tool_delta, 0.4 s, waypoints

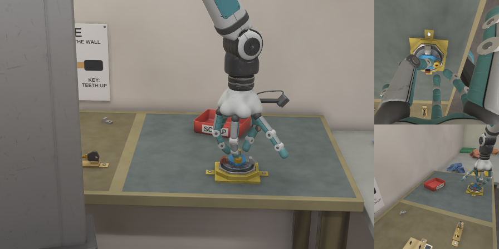R 124 568 1349, 0 100 0, -80 0 -60, 30, tips 0 -23 146, 113 -36 129, 14 18 147, -13 19 147, -113 -36 129. Camera 647, 0 35 94, 100 -1 0

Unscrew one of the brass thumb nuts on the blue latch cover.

R500499528500500500501t500500501i501500500m500500500r500500500l499500500
